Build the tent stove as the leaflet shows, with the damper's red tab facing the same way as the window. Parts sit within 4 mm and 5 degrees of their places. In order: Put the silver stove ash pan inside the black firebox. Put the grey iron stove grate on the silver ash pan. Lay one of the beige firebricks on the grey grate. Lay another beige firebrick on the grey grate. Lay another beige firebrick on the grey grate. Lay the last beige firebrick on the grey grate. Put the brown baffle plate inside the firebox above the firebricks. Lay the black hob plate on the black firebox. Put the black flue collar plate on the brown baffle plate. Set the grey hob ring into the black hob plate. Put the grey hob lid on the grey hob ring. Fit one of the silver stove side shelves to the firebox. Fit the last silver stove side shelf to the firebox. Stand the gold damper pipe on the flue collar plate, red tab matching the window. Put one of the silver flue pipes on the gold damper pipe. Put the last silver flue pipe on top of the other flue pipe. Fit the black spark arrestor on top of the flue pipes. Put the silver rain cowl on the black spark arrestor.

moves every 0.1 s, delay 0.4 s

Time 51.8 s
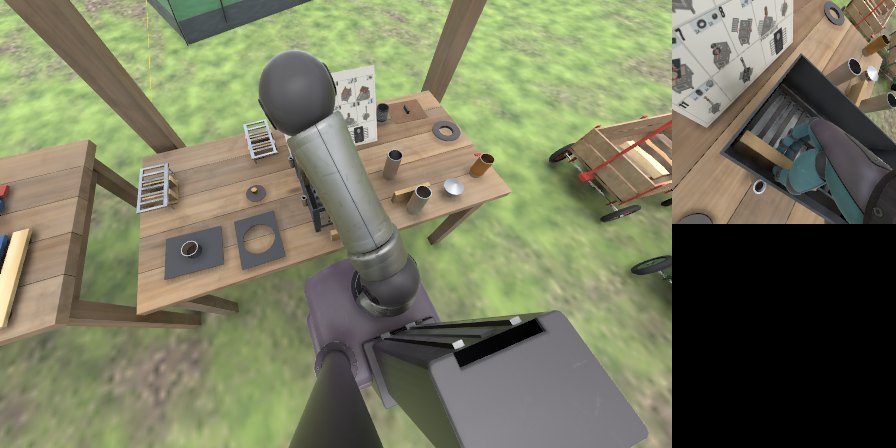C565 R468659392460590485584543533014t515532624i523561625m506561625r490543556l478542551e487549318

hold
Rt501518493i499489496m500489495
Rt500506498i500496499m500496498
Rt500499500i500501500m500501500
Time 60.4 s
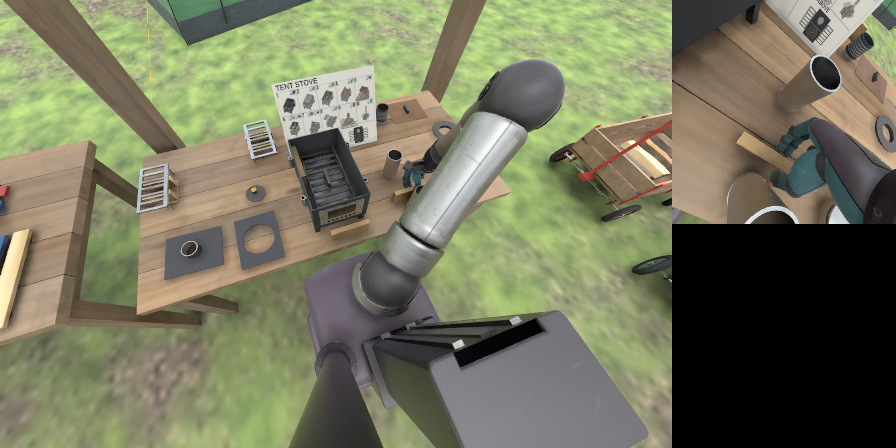C565 R573686379512593466470536588030t515525625i524569626m506569625r490540566l479539559e566554326

Rt500503499i500496499m500499499
Rt502515496i499493498m500496498r500500499l500500499
Rt503526491i498488496m500492495r500500497l500500497
R500497499t504531488i497484494m499488494l501500497
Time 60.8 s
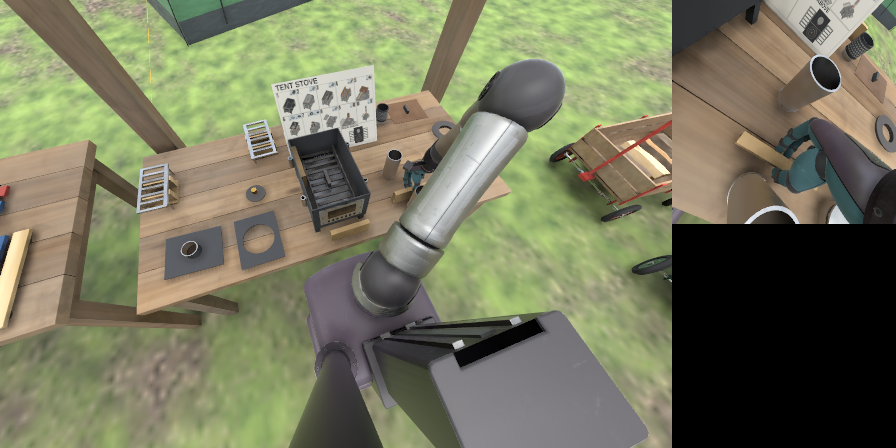C565 R573686379512593466470536588019t515530625i524563626m506564626r490540566l479539559e566554326

R499485499m499487494r500500497
R500470499t503527489r500500497l501501497
R500451499
R500438499r500500497
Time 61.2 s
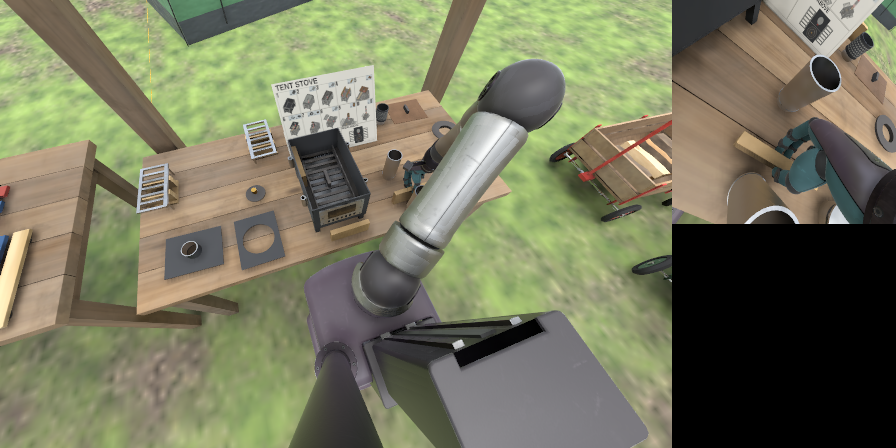C565 R573686379512593466470536588016t515532624i524562626m506562625r490540565l479539558e566554326

R500431499i497483493r500500497l500500498
R498429499500501500500
R494429498500503500500t504527489r500501497l500500498
R487432496499507500500
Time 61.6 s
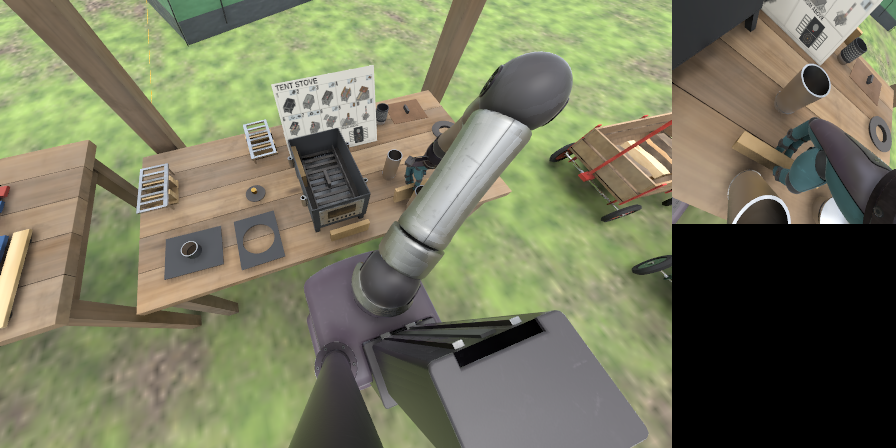C565 R573676379512593466470536588014t514533624i524562626m506562625r490540561l479540555e561547320

R473439493499513500500
R460448490498520500500r499501499l500501499
R450455488498525500500
R445459487498528500500
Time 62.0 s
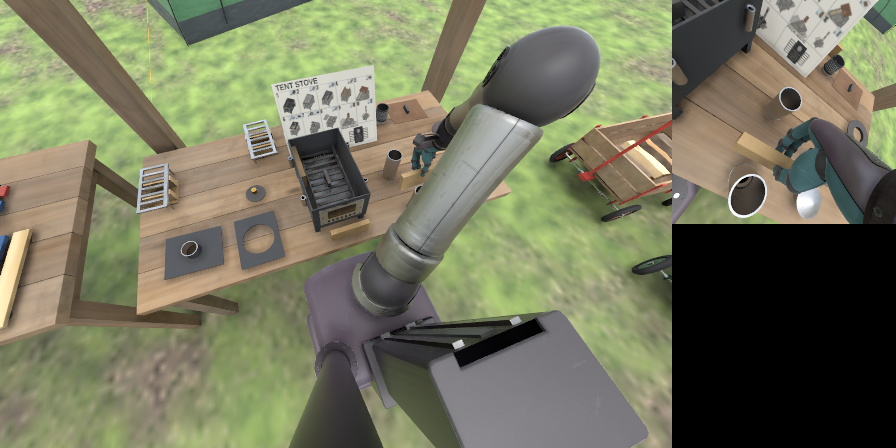C565 R573656379511593466471536589014t514533624i524561626m506562625r491540558l479540553e555539312

R443463486498530500500t505527489r500502499l500501499
R441467485498531501500
R439477484497532501500
R436487484497534501500
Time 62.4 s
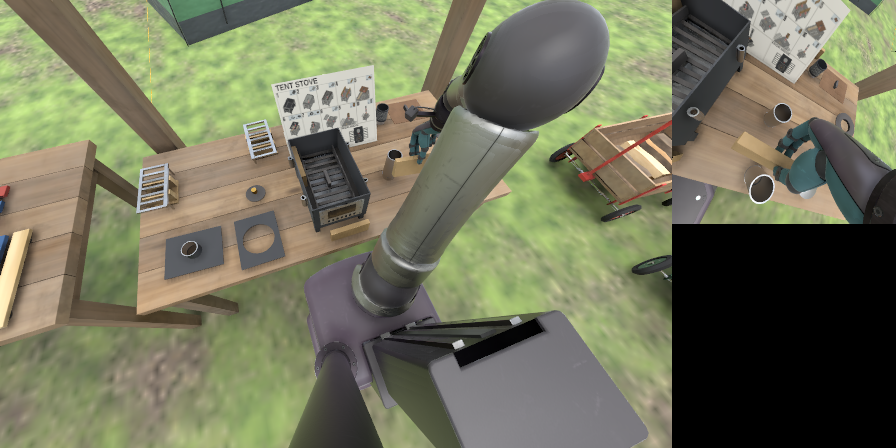C564 R560637376504593463491537592014t514533624i524561626m506562625r490542557l479541551e538529298

R434494484497535501500
R433498484498535501500
R433499483498535501500
R434499482498535502500
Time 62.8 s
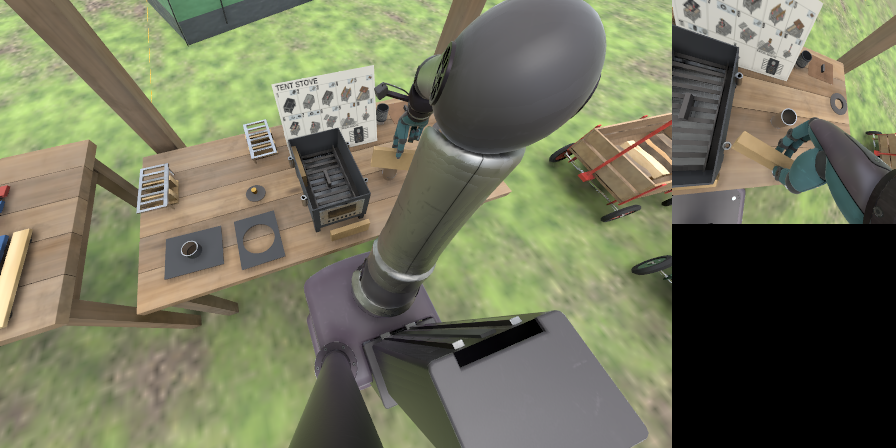C564 R543628372492592462518539590014t515533624i525561626m506562625r490543556l478542550e531526290

R434499482498536502500
R433500482498536502500
R433502482499535502500
R437507483499533502500
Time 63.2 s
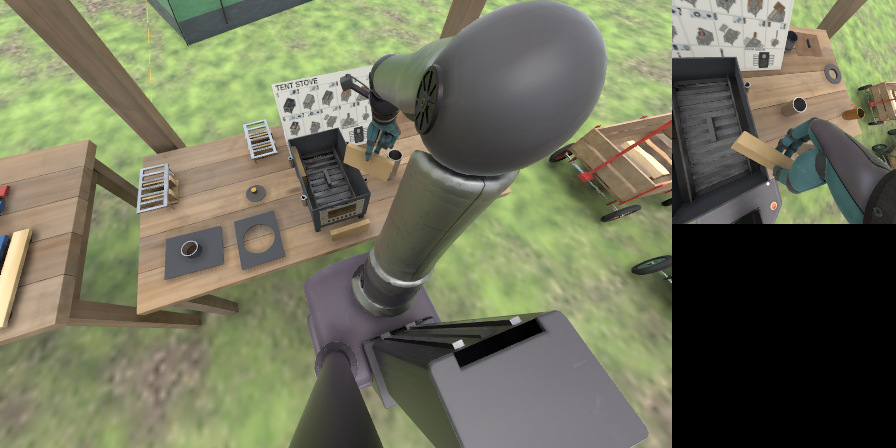C564 R521626366477591465550542576014t515533624i525561626m506562625r490543556l478542550e527525284

R452519486499526502500
R469531491499517502500
R485538495e494505527
R494536498500504501500
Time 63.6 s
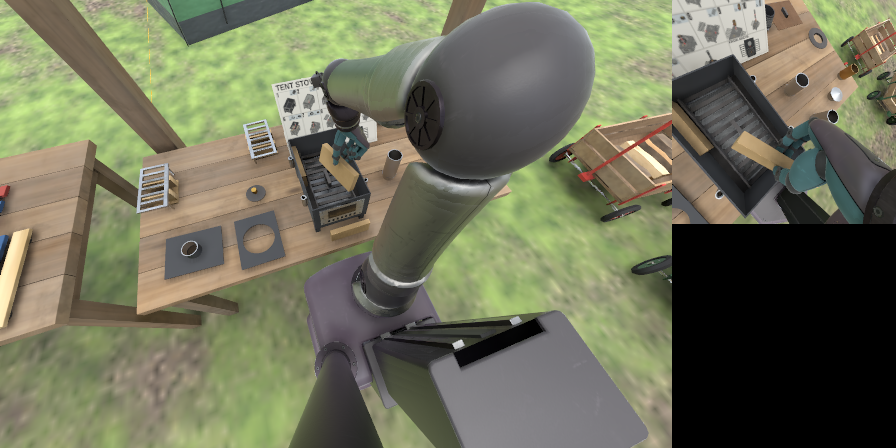C564 R499626361464590475574544550014t515533624i525561626m506562625r490543556l478542550e525525284

R499525499
R501513499
hold
hold
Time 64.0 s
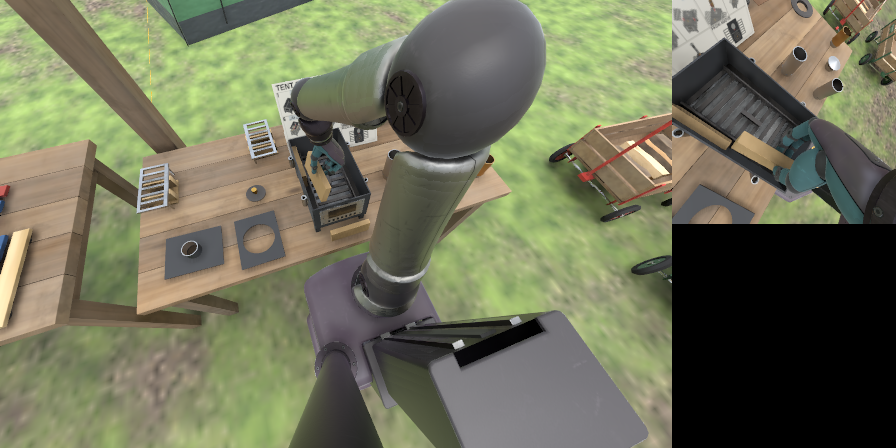C564 R486635357458589483583545532014t515533624i525561626m506562625r490543556l478542550e522527290

hold
hold
hold
hold
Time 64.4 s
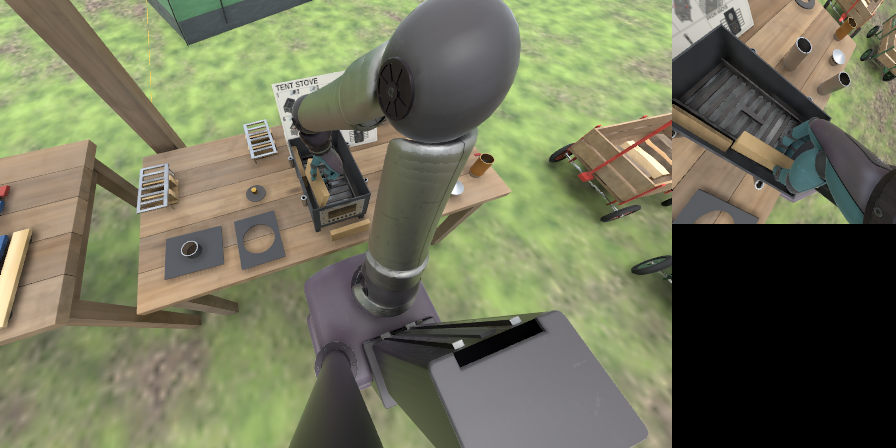C564 R485641357457589484584546530014t515533624i525561626m506562625r490543556l478542550e521528295

R502499500
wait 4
R498508498500501500500
R494517496500502500500
R490526494500503500500
R489530494500503500500
R492529495
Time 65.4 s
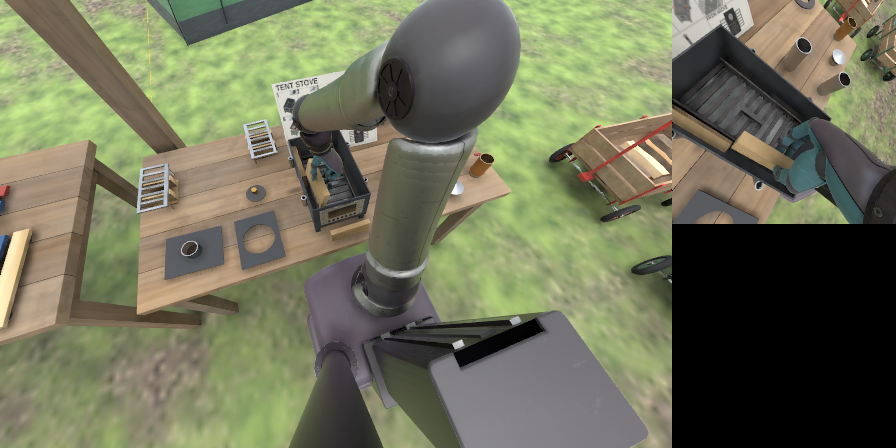C564 R485641357457589484584546530014t515533624i525561626m506562625r490543556l478542550e521528295

R495526497
R498522498500501501500
R500520499
R501518499
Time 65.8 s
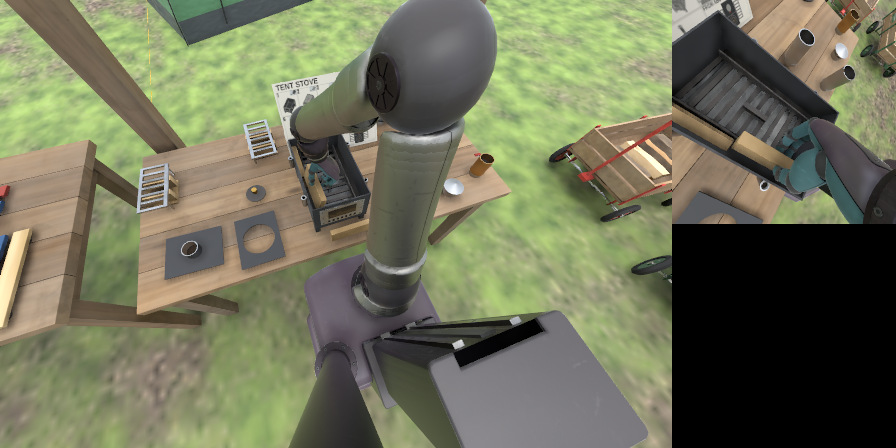C564 R483648356457589485584546528014t515533624i525561626m506562625r490543556l478542550e519529300

R501515499
R501510499t506526490i496482493
hold
hold
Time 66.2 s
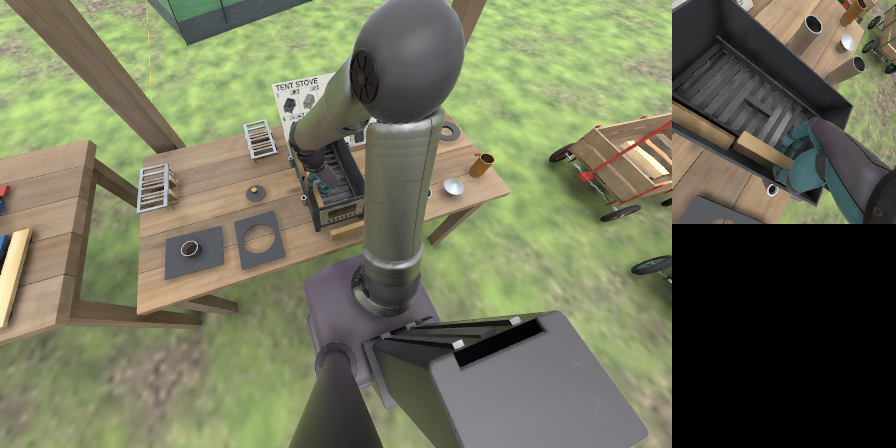C564 R481657355456589486584546527014t515533624i525561626m506562625r490543556l478542550e515532306

hold
hold
Rt504520493i498487496m500490496
R501499500t501507498i500495499m500497499
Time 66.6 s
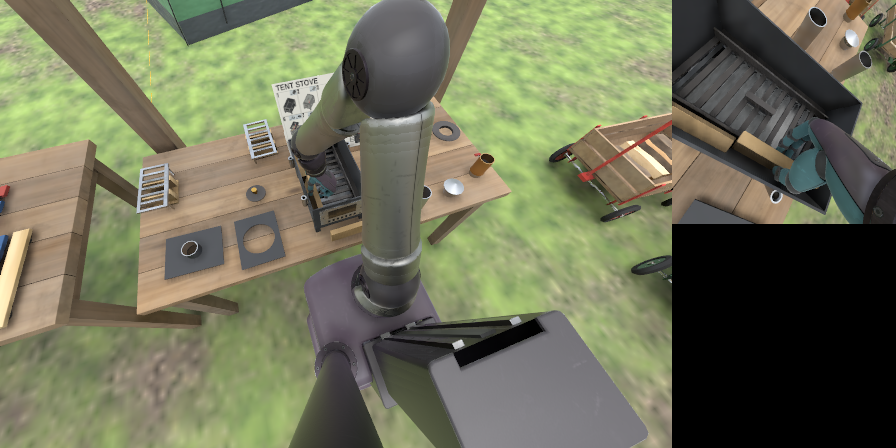C564 R481661355456589486584546527014t515533624i523561626m506562625r490543556l478542550e514533308

Rt500499500i500501500m500501500
Rt500497500i500503500m500503500
hold
hold
Rt500499500m500499500
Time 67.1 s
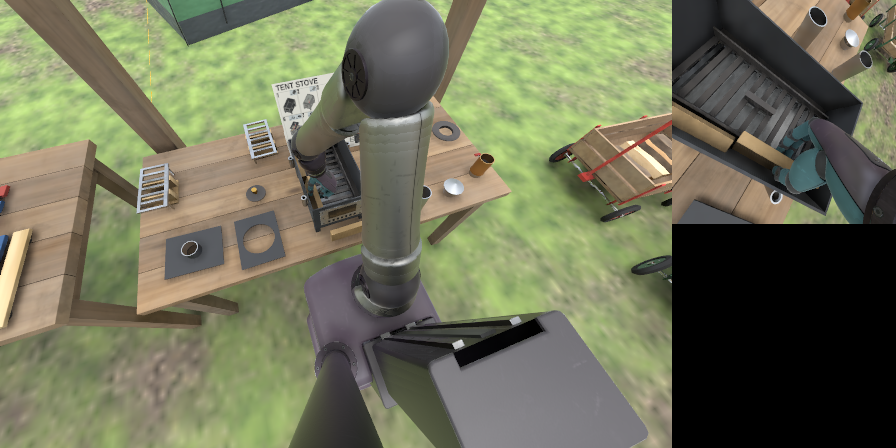C564 R481661355456589486584546527016t515532624i524562626m506563626r490543556l478542550e514533308

R502500500
hold
R501497500500498500500r500498502l500499502
R500493500500496501500t500505500i501493499m500495500r500497510l501497509
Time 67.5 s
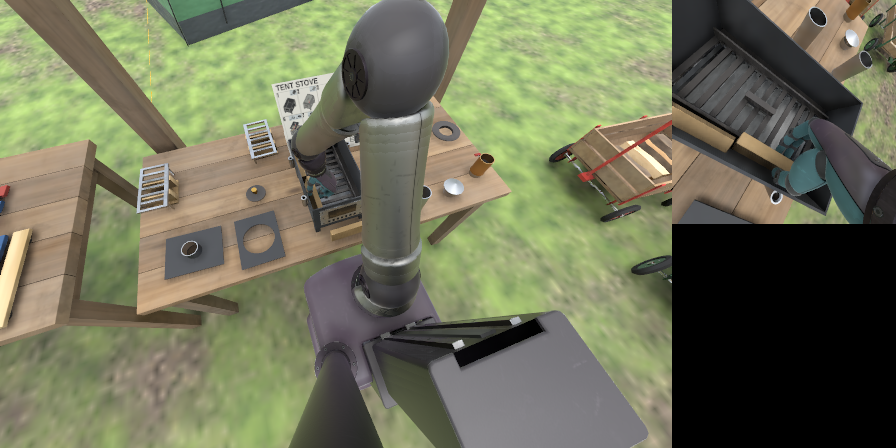C564 R481661355456589486584546527021t515529624i523565626m506565625r490543556l478542550e514533308

R499491500498496506500r500497510
R499491499496498511500m500498500
R500494499495499515500t501510497i499495498m500496498r500500501l500501501
R499496499495499517500t502521492i498490496m499491495r500500497l500501498
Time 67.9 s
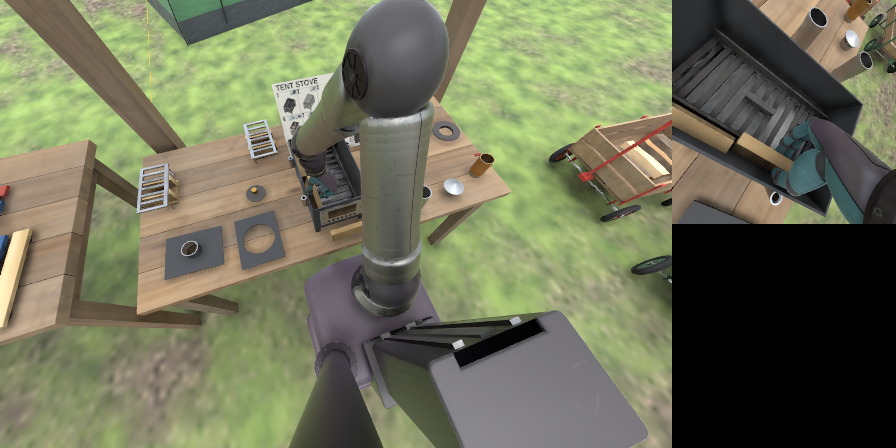C564 R481660356456589485584546528019t515529624i523564626m506563625r490541559l478540553e514533308

R499498499496500513500t503528488i497486494m499487493l501500497
R500498500498500507500t502516494i498493497m499493496r500500499l501500499
R502494500500500500500t500493503i500504501m500504502r500500502l500500501
R505488501502500495500t499482505i501510502m501511504l500500502
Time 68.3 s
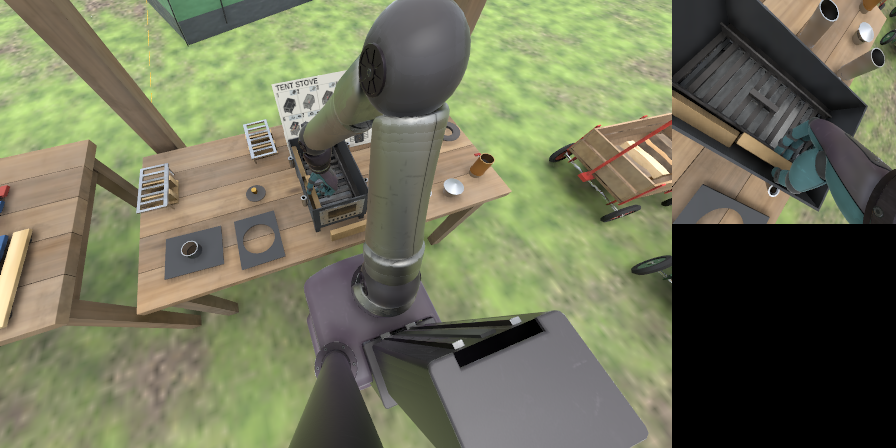C564 R480658355445581480576559527008t515536623i524558625m506559624r490540565l479539558e520532308

R506477501504500488500t499483505i501509502r500500502
R507469502506500484500l500500501
R505473501505500486500t500496501r500500501l500500501
hold
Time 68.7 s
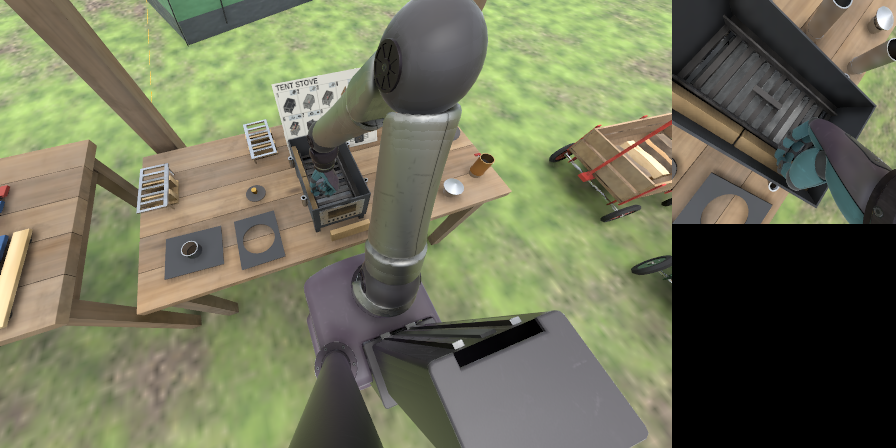C564 R480657355441578478573563526000t516544620i523556624m505556622r490540564l479539558e522532308

hold
R501498500
hold
hold
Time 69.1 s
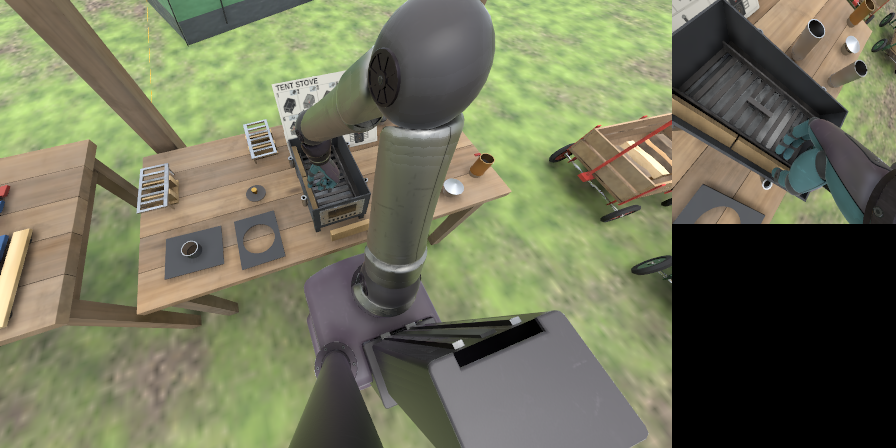C564 R482649356453587483581550530020t515529624i524564625m506564625r490540566l479539559e520529301

R501493499
R501486499
R501480499
R501479499
R501485499
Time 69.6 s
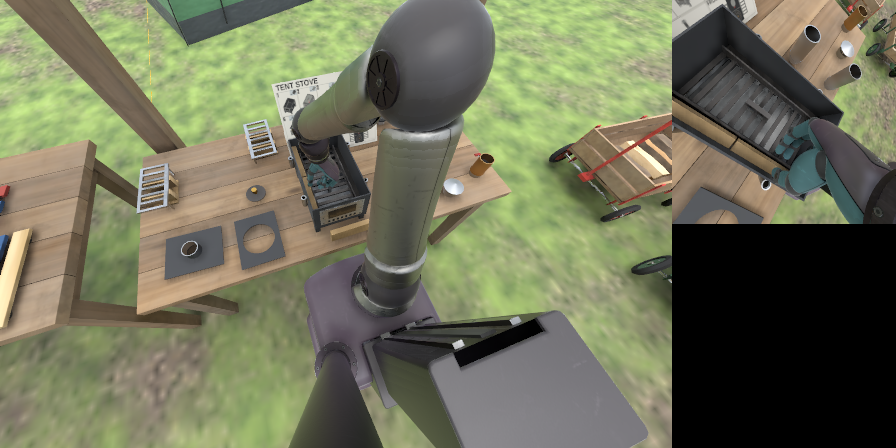C564 R482648356455588483582548530020t515529624i524564625m506564625r490540566l479539559e519529300

hold
hold
hold
hold
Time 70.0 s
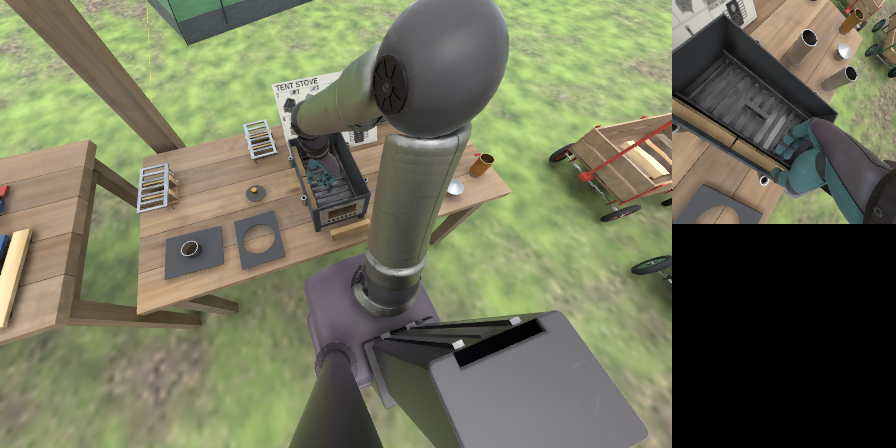C564 R482643356455588483582548530020t515529624i524564625m506564625r490540566l479539559e520528296

B501498500
B504492500
B509484500
B515475500
B520468500
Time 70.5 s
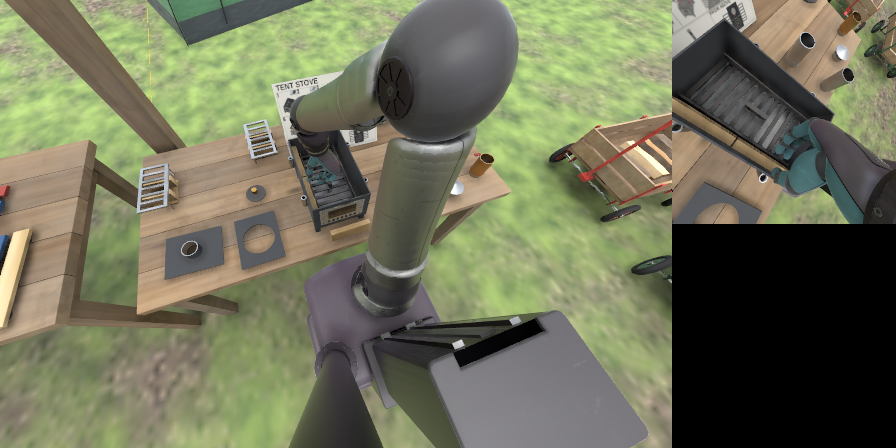C564 R482641356455588483582548530020t515529624i524564625m506564625r490540566l479539559e521528295

B523461500
B526455500
B530449500
B533445499
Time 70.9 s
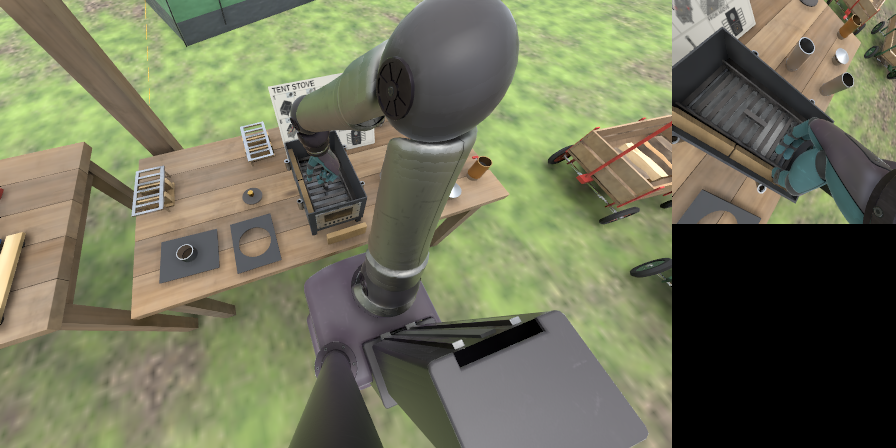C564 R483641357455588484582548530020t515529624i524564625m506564625r490540566l479539559e521528296

B534442499
B535441500
B535440500
B535441500
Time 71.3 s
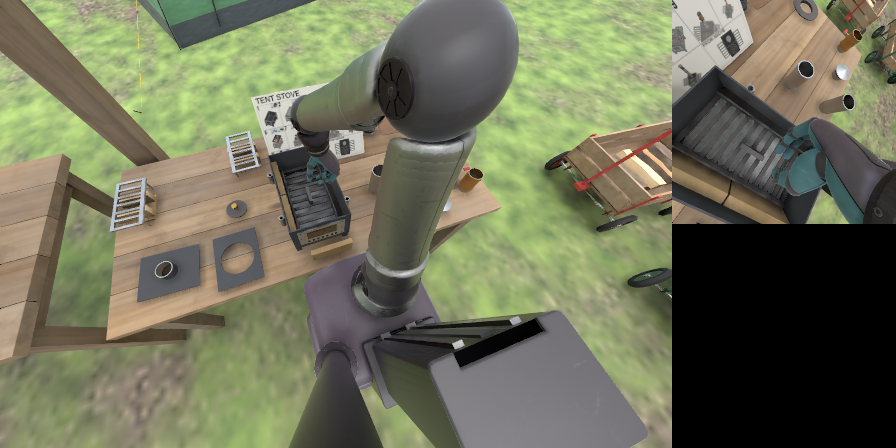C564 R483641357455588483582548530020t515529624i524564625m506564625r490540566l479539559e523528298

B534442500
B532445500
B529449499
B527455499
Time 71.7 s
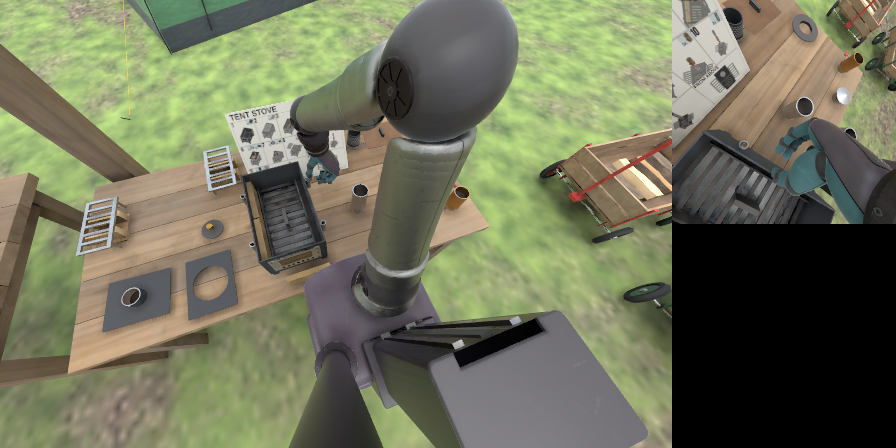C564 R482641356455588483582548530020t515529624i524564625m506564625r490540566l479539559e523528298

B524461500
B519468500
B514475500
B510483500
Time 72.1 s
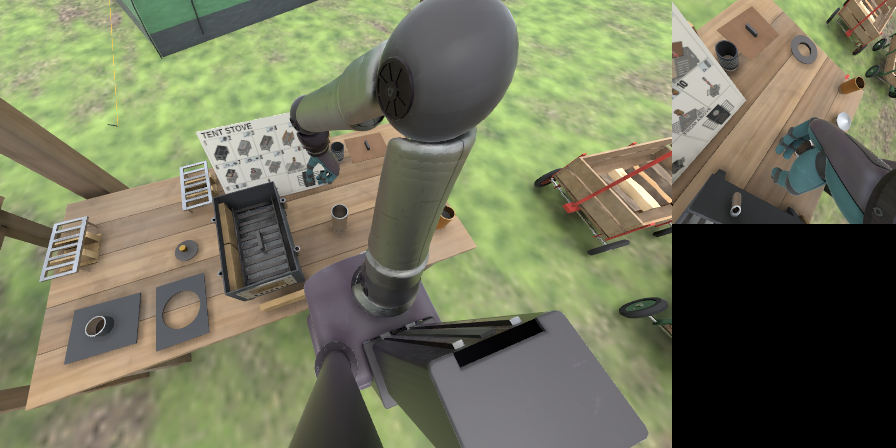C565 R482641356455587483582548530020t515529624i524564625m506564625r490540566l479539559e521528295

B505491500
hold
hold
hold
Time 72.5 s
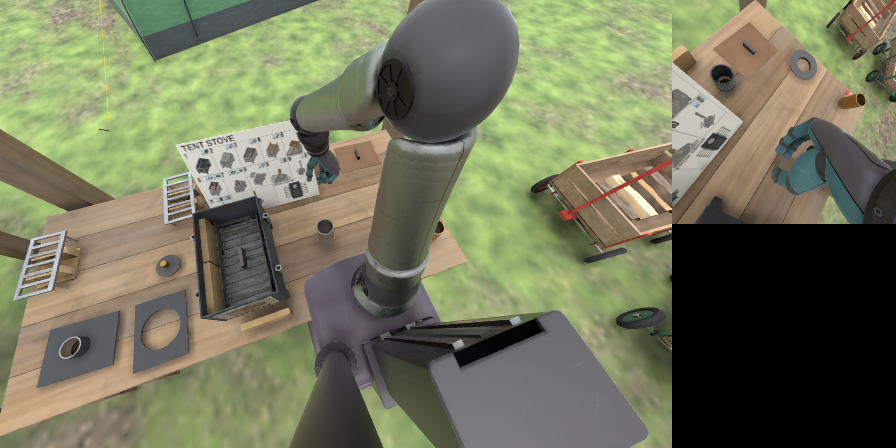C565 R482641356454587483582549530020t515529624i524564625m506564625r490540566l479539559e521528294

hold
hold
hold
R500498501500499500500t500499500i500501500m500501500
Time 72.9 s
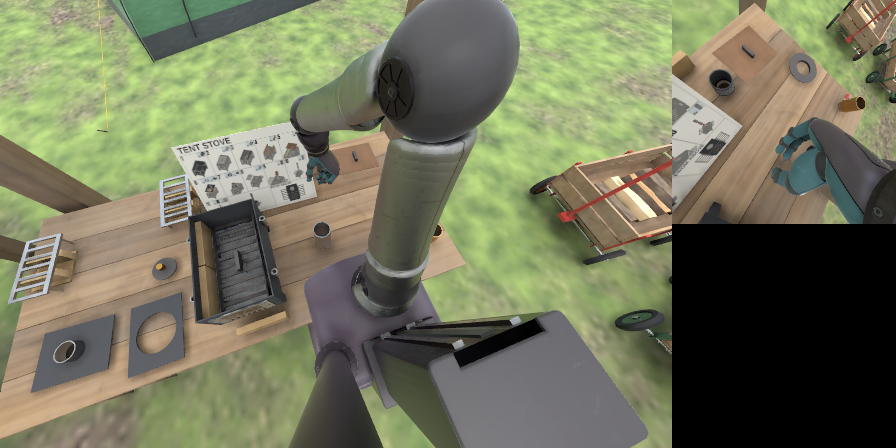C564 R482641356455587483582548530020t515529624i524564625m506564625r490540566l479539559e521528295

R497493512501493500500t500495500i500505500m500505500
R493487525502486500500
R488480541504478500500
R484475552505472500500
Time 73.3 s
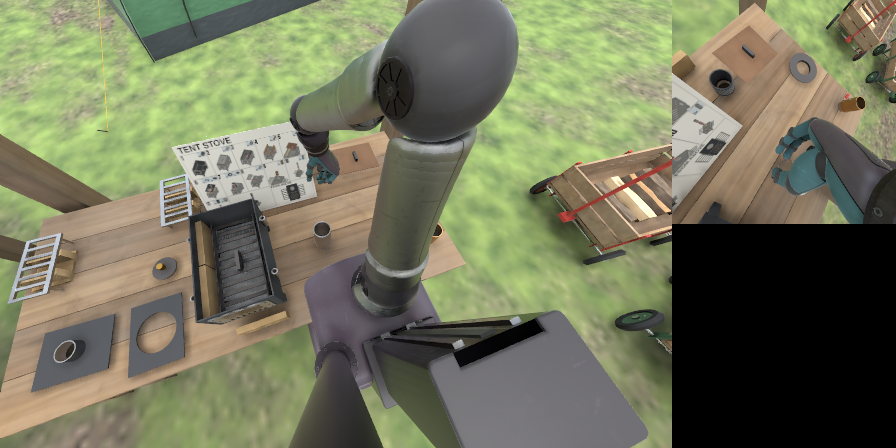C564 R482641356455588483582548530020t515529624i524564625m506564625r490540566l479539559e521528295

R482472559506469500500
R482471561506467501500
R482471562506466501500
R482472562506466502500
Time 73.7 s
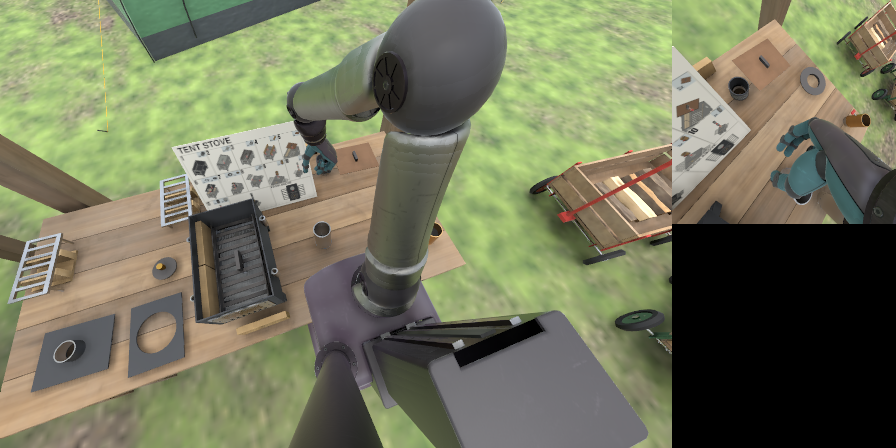C564 R480637365458588478576547544029t515525624i524569625m507569625r490540566l479539559e520528298

R481476563506465503500
R480483565506465504500e504527548
R480491566506464504500e505535554
R480499567506464505500
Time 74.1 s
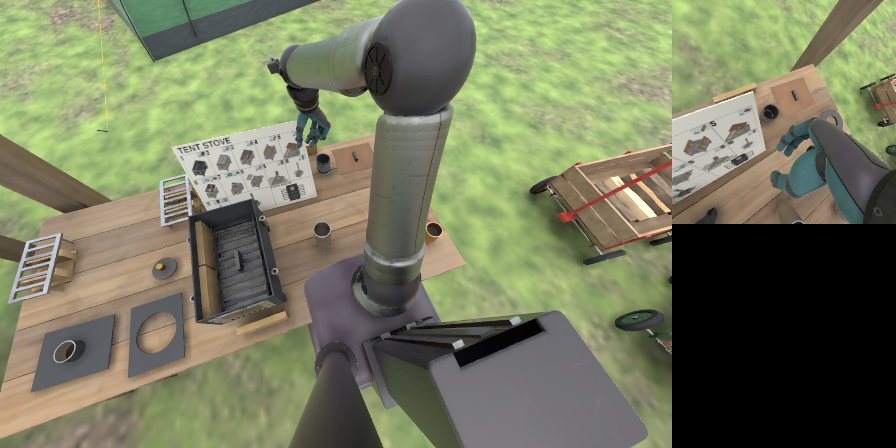C564 R474628384467589469555544571030t515525624i524569625m507569625r490540566l479539559e519532308

R481510564505465505500
R482522559504467505500
R485539547503474505500
R489553534502481504500
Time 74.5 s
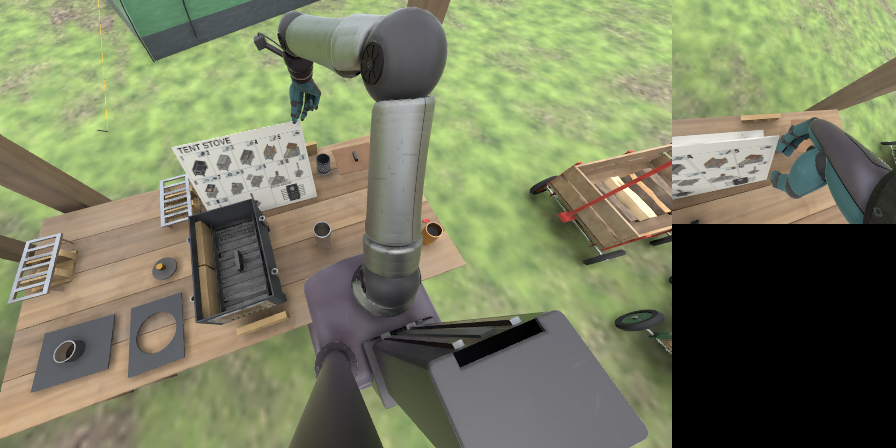C565 R467623405477590463521541589030t515525624i524569625m507569625r490540566l479539559e520540322

R492563523502487503500
R494567517502490502500
R495568515501491502500
R496567514501491502500
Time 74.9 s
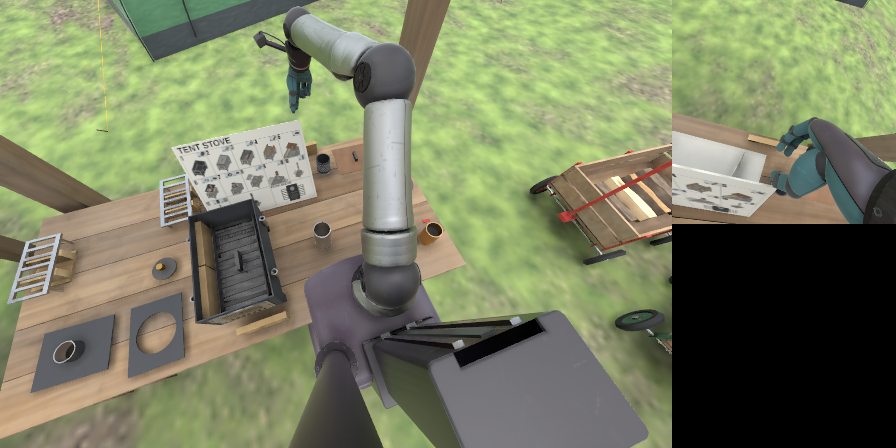C565 R461631423486591460487538591030t515525624i524569625m507569625r490540566l479539559e519557340

R496560513501493501500
R497550510501494501500
R498532506
hold
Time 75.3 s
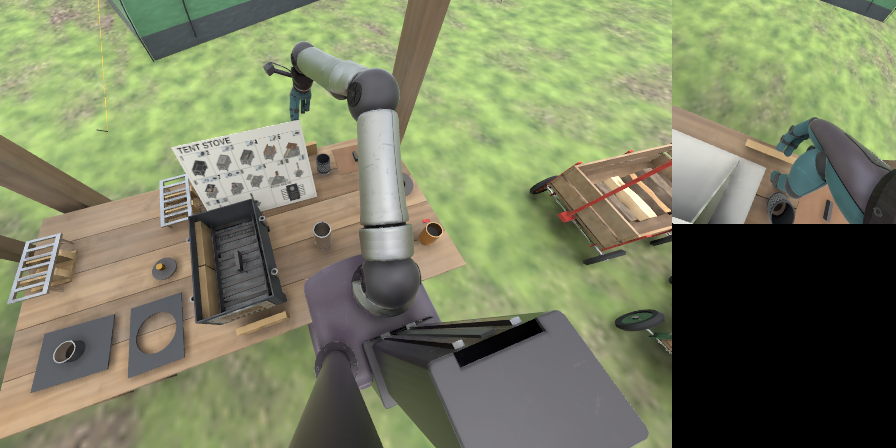C565 R459652429489591460475537590030t515525624i524569625m507569625r490540566l479539559e517571350

R500505500
hold
hold
hold
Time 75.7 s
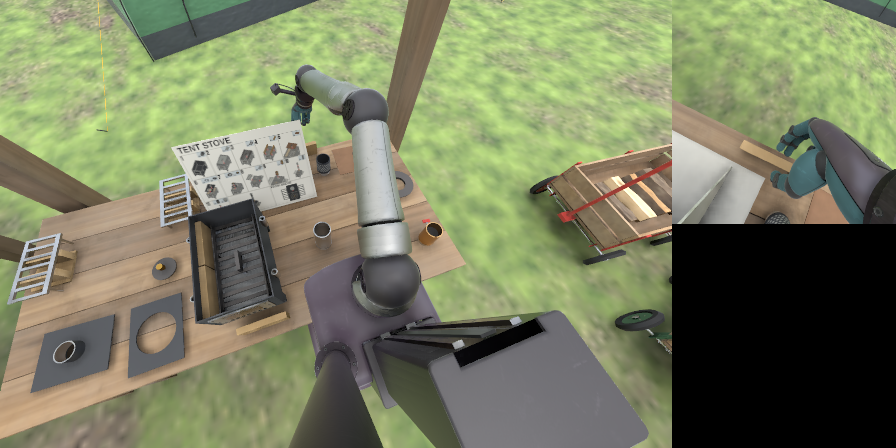C565 R458667432491591459469536588030t515525624i524569625m507569625r490540566l479539559e515584355

hold
hold
R500499499
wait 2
R499508499
R499518499500499500500
R499529499
R500533499
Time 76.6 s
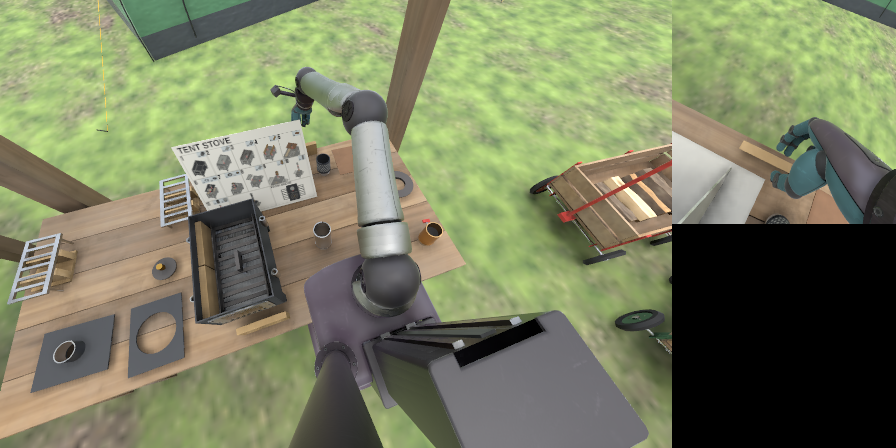C565 R458668433491591460469536588030t515525624i524569625m507569625r490540566l479539559e515585355

R500533499
R501529499e501521505
R501523499
R501518499
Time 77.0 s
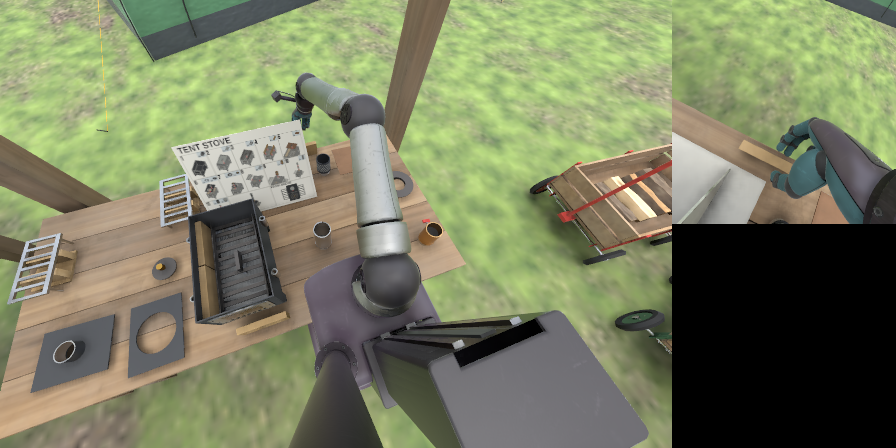C565 R457676433491591459468536588030t515525624i524569625m507569625r490540566l479539559e514589357

hold
R501505499
hold
R501500499
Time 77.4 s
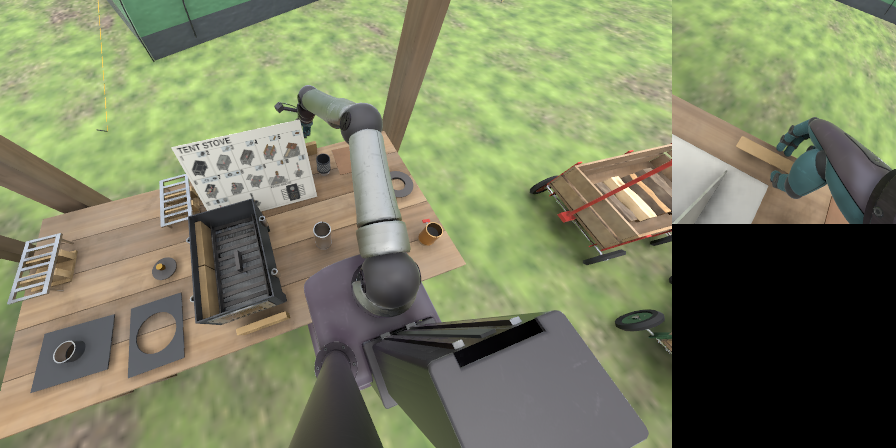C565 R457684432491591459468536588030t515525624i524569625m507569625r490540566l479539559e514594358

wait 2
Rt500505500i500495500m500495500
hold
Rt500505500
Rt500504500i500495500m500495500
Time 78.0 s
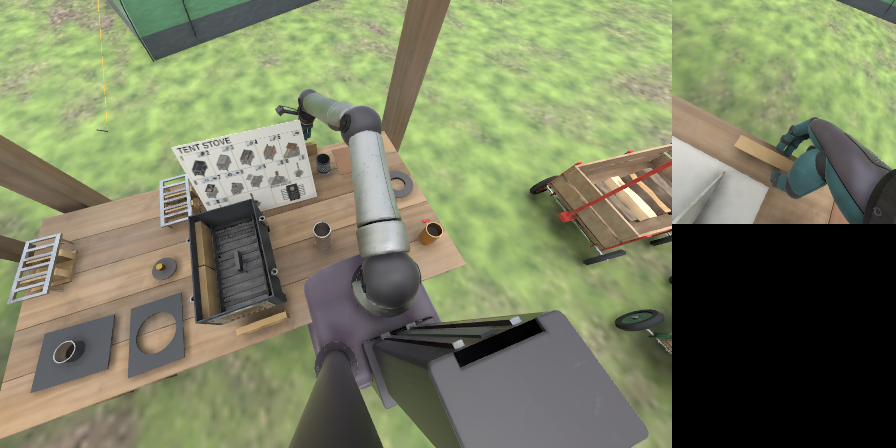C565 R457686432491591459468536588030t515525624i524569625m507569625r490540566l479539559e514596358

Rt500499500i500495500m500495500
Ri500495500m500501500
Rt500506499i499498500m500498499
Rt502519495i499495498m499494497r500501498l500500498
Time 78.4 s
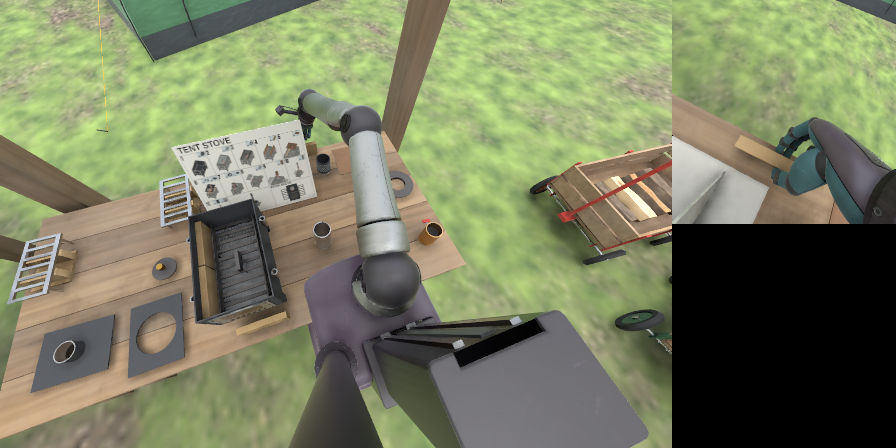C565 R457686432491591459468536588021t515529624i524564625m507565625r490540566l479539559e514596358

Rt503528490i498490496m499488495r500500497
Rt503528489i498487495m499487494l501500497
R500492499i498486495m499486494r500500497
R500478499i498485494r500500497l501501497
